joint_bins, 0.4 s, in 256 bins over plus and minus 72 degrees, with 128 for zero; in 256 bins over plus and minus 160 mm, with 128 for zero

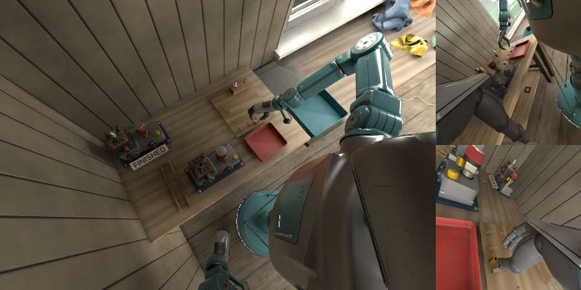R joints 9 86 -58 115 -10 -21 89, 337 -396 75, 8 2 -100, 98 19 8, 28, tips 15 25 125, 24 68 126, 7 68 126. L joints -5 22 1 138 56 -99 -39, 280 183 173, 0 0 -100, -34 94 0, 64, tips 15 7 124, 15 -100 125, 7 -44 75. Torso joints 406. Base. Camera 303 118 993, 16 -31 -94, -92 -39 -3

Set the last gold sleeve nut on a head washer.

126 124 128 123 121 128 132 76 128 128 128 128 128 128 128 128 128 128 128 128 128 128 128 128 172 128 128 128 128 128 128 128 128 128 128 128 128 128
